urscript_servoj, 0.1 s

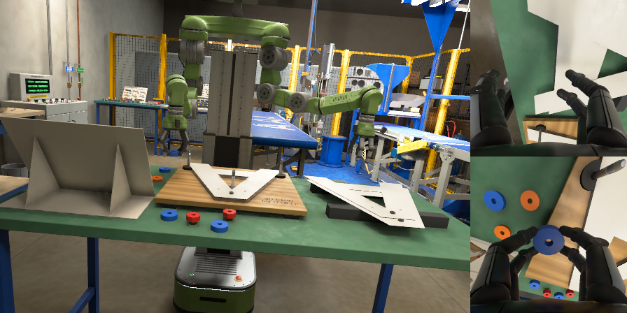R joints -1 -18 56 78 113 156 -1, 452 -194 135, 0 -1 -100, -42 91 -1, 32, tips 19 -24 146, 18 24 146, -18 24 146, -18 -24 146. L joints 55 -1 70 37 130 135 -105, 354 580 160, 0 0 -100, 100 -1 0, 102, tips 17 35 151, 18 -83 142, -18 -83 142, -18 23 147. Torso joints 829. Base. Camera 1656 54 402, -98 0 -21, -2 100 8
servoj([-0.0135, -0.3208, 0.9835, 1.3609, 1.9643, 2.7184, -0.0182]) # right
rq_move(191) # right
set_thumb([0.019, -0.024, 0.146]) # right
set_index([0.018, 0.024, 0.146]) # right
set_middle([-0.018, 0.024, 0.146]) # right
set_ring([-0.018, -0.024, 0.146]) # right
servoj([0.9539, -0.0244, 1.2288, 0.6534, 2.2643, 2.3611, -1.8405]) # left
rq_move(49) # left
set_thumb([0.017, 0.035, 0.151]) # left
set_index([0.018, -0.083, 0.142]) # left
set_middle([-0.018, -0.083, 0.142]) # left
set_ring([-0.018, 0.023, 0.147]) # left
set_torso([0.829])
set_base([0.000, 0.000, 0.0000])

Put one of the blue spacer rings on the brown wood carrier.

servoj([-0.1579, -0.3218, 1.0205, 1.3447, 1.9048, 2.7952, 0.0598]) # right
rq_move(221) # right
set_thumb([0.018, -0.011, 0.142]) # right
set_index([0.018, 0.006, 0.140]) # right
set_middle([-0.018, 0.005, 0.139]) # right
set_ring([-0.018, -0.005, 0.140]) # right
servoj([0.9543, -0.0237, 1.2283, 0.6530, 2.2652, 2.3612, -1.8408]) # left
set_base([0.000, 0.000, 0.0003])
